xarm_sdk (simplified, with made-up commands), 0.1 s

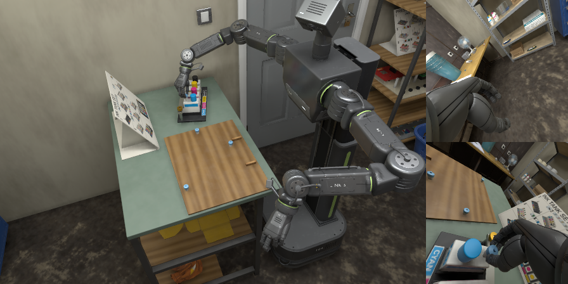R 500 -484 137, 0 0 -100, 71 70 0, 14, tips 14 23 104, 19 50 105, 6 50 105, -8 36 47, -18 35 43. L 471 487 231, 0 0 -100, -82 -57 0, 39, tips 13 -13 105, 20 -65 106, 6 -65 105, -9 -34 56, -18 -33 50. Base. Camera 733 930 1127, -18 -70 -69, -95 31 -7
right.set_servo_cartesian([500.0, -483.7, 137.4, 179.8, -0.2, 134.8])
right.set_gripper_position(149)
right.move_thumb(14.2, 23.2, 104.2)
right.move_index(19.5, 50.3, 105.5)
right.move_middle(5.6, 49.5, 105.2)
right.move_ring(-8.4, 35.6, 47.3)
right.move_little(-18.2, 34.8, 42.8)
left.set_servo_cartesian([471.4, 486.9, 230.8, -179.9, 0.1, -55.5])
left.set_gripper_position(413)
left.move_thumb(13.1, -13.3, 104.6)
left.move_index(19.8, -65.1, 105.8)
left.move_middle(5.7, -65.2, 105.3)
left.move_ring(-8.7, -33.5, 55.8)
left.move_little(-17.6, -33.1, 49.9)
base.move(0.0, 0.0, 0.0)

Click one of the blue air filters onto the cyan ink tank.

right.set_servo_cartesian([500.5, -483.1, 132.7, 179.9, -0.2, 134.8])
right.set_gripper_position(0)
right.move_thumb(15.6, 46.5, 95.3)
right.move_index(17.1, 36.2, 100.4)
right.move_middle(4.5, 39.3, 100.0)
right.move_ring(-8.5, 35.4, 47.1)
right.move_little(-17.9, 34.8, 42.7)
left.set_servo_cartesian([471.6, 486.6, 230.8, -179.9, 0.1, -55.5])
left.set_gripper_position(416)
left.move_thumb(13.2, -13.4, 104.6)
left.move_index(19.8, -64.9, 105.8)
left.move_middle(5.8, -65.9, 105.4)
left.move_ring(-8.7, -33.4, 55.7)
left.move_little(-18.0, -33.2, 49.2)
base.move(-0.1, 0.0, 0.0)
